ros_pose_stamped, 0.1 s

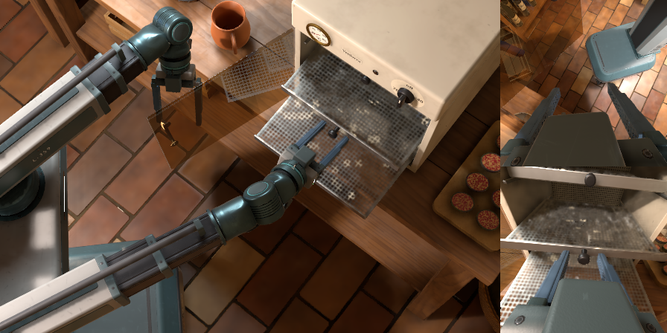R 734 197 162, 65 66 -37, 71 -71 -1, 47. L 406 325 46, -10 -50 -86, -98 20 0, 80. Camera 586 -371 1606, -2 34 -94, 99 -10 -6
right_pose: {position: {x: 0.7339, y: 0.1972, z: 0.1618}, orientation: {x: -0.766, y: -0.317, z: -0.516, w: 0.217}}
right_gripper: {position: 0.0471}
left_pose: {position: {x: 0.4062, y: 0.3250, z: 0.0464}, orientation: {x: 0.608, y: -0.748, z: 0.169, w: 0.206}}
left_gripper: {position: 0.0798}

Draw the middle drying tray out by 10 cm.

right_pose: {position: {x: 0.7245, y: 0.1878, z: 0.1622}, orientation: {x: -0.766, y: -0.317, z: -0.515, w: 0.216}}
right_gripper: {position: 0.0800}
left_pose: {position: {x: 0.4063, y: 0.3252, z: 0.0462}, orientation: {x: 0.608, y: -0.748, z: 0.169, w: 0.207}}
